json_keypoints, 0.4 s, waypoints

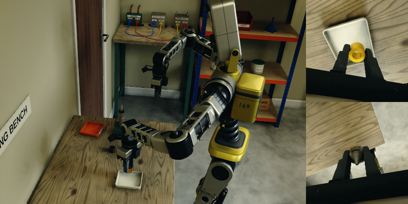R 374 -29 1055, 0 0 -100, 8 -100 0, 25. L 338 385 915, 0 -1 -100, -19 -98 0, 29. Base. Camera -158 1490 1927, 30 -82 -49, -93 -37 6
{"right": {"points": [374.1, -28.8, 1175.0, 372.1, -6.7, 1055.0, 375.6, -51.2, 1055.0]}, "left": {"points": [337.6, 385.3, 1035.1, 333.4, 360.6, 915.2, 343.0, 408.7, 915.0]}, "base": [0.0, 0.0, 0.000]}

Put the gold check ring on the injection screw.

{"right": {"points": [374.4, -28.8, 1175.1, 373.3, -19.0, 1055.1, 374.9, -38.9, 1055.1]}, "left": {"points": [403.4, 275.4, 1098.6, 400.0, 255.7, 978.7, 407.6, 294.0, 978.5]}}
